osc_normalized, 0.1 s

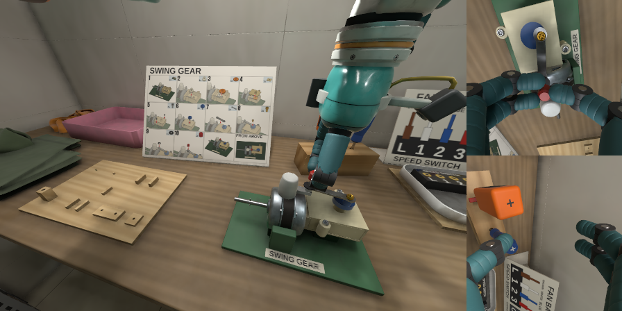R 602 -233 299, 64 4 -77, 77 2 64, 67, tips 0 -43 145, 12 42 147, -12 42 147. L 388 -102 134, 0 1 -100, -90 43 0, 5, tips 0 13 129, 12 -7 130, -12 -11 131. Base. Head 5 32. Camera 197 8 287, 84 8 -53, 9 -100 0

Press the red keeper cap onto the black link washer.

[0.000, 0.000, 0.000, 0.000, 0.000, 0.000, -0.07, 0.000, 0.000, 0.000, 0.000, 0.000, 0.000, 0.000, 0.000, 0.000, 0.000, 0.000, 0.000, 0.000, 0.000, 0.000, 0.95, 0.000, 0.000, 0.000, 0.000, 0.000, 0.000, 0.000, 0.000, 0.000, 0.000, 0.000, 0.000, 0.000, 0.000]
